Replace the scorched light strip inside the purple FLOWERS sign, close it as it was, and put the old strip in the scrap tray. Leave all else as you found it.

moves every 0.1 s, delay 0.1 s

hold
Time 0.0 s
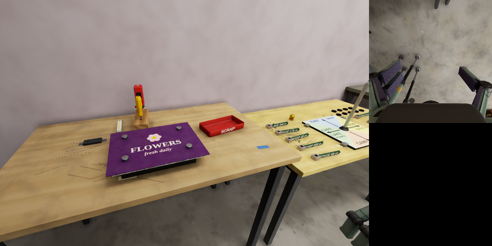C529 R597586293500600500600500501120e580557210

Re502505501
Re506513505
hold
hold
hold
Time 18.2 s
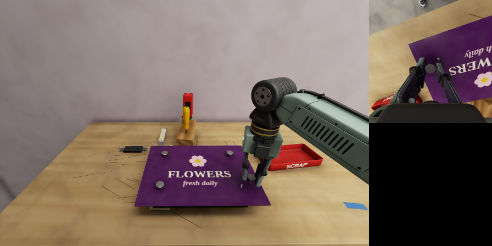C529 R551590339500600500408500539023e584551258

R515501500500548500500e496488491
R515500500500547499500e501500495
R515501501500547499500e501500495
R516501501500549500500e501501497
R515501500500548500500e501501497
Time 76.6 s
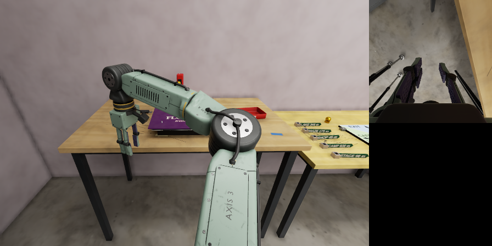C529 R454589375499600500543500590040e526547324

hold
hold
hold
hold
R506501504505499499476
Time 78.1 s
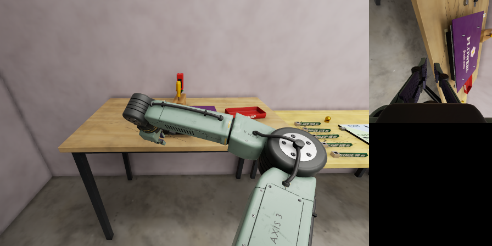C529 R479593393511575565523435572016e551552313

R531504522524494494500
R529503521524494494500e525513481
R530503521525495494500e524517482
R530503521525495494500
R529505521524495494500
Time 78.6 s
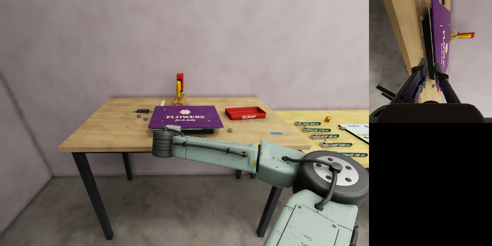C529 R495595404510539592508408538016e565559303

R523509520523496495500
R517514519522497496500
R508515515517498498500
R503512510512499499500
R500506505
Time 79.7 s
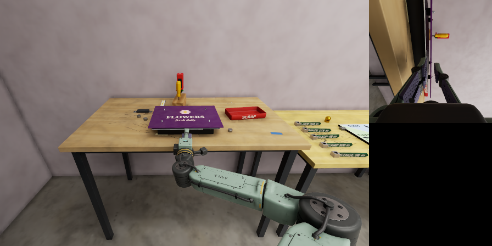C529 R504602414506501600500400501016e572584299

R500500515e493497509
R499500521
R499500521
R500498517
R500498514
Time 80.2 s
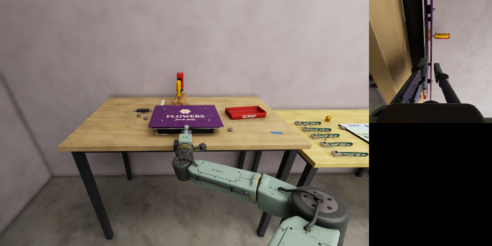C529 R504601421506500600500400500016e569583303

R500496510
R500493505
R500492505
R500495510
R500497515
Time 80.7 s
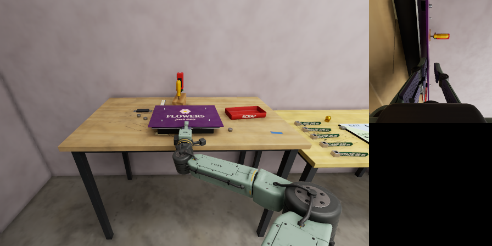C529 R504599426506500600500400500016e567582306

R500499516e491499510
R499500512500500500484
R500502506
R500504502
hold
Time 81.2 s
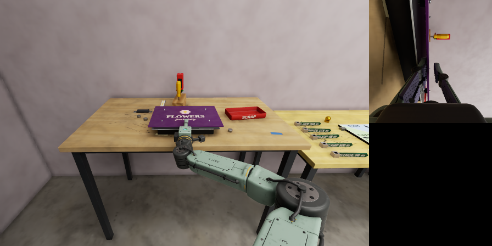C529 R504600432506500600500400500013e564583309

hold
hold
hold
hold
R500498499
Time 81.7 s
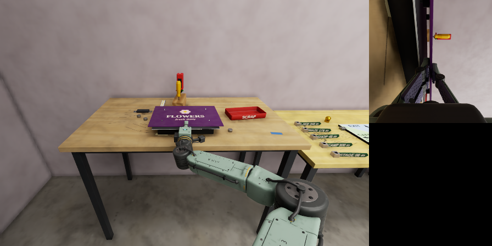C529 R504600433506501600500400501004e564583309

hold
R500498500
R500498500
hold
hold
R500495500504500500500
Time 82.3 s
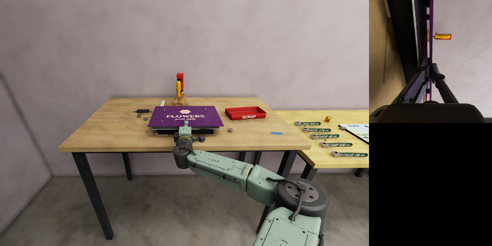C529 R504600432506501600500400501004e564583309

R500492500505500500500
R500487500505500500500
R500485499
R500484499504500500500
R500486500
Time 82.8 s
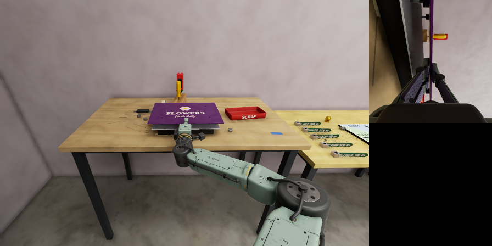C529 R504595432506498600500400498004e564582308

R500491500
R500496500503500500500
hold
R500499500
R498498499
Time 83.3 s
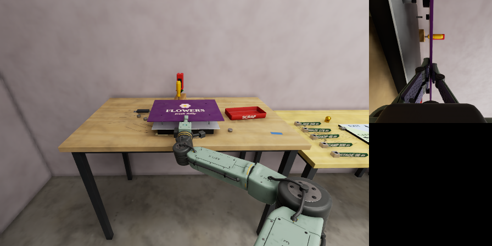C529 R504593432505496600500400496004e564582308

R490498496
R478498493
R464498490
R455498487
R450499485
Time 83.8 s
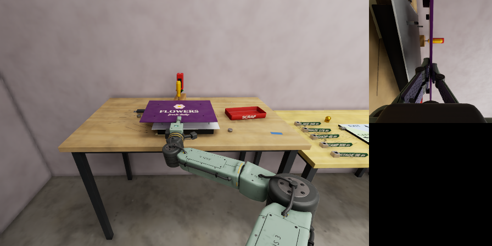C529 R493593429506496600500400496004e561582312

R449499485
R448498485
R448498485e468488521
R448498484e465486520
R449497484e465496518
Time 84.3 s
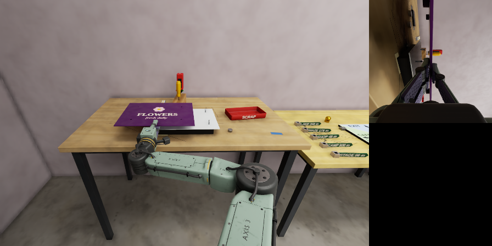C529 R465593421506496600500400496004e545584323

R449499485501498500500e463504516
R449498485e462505514
R448498484e457503514
R448499484
R448499485
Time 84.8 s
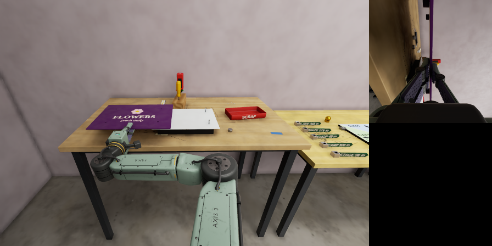C529 R438592413506497600500400497004e525583331

R450497485e454502507
R450498484e452500504
R454499486
R465505489
R478515493
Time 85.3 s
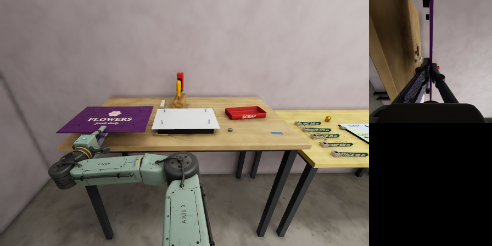C529 R412592406505497600500400497004e500584335

R490528497
R497537499e494519498
R500537500e495517498
R500528499
R501519499500500500500
